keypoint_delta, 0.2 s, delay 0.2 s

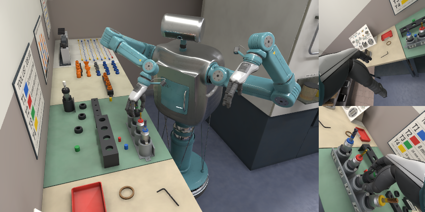R -85 617 946, 0 100 0, -69 0 -72, 42, tips 16 18 124, 24 75 126, 6 75 126. L 297 423 768, 0 100 0, 65 0 76, 96, tips 15 12 123, 21 -106 124, 4 -106 125. Base. Camera 1604, 2 52 85, 100 -4 0

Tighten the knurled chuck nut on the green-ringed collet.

R499500500452500523547500480t499498500i500502499m500503500 L500500500500500500500500500 B500500500
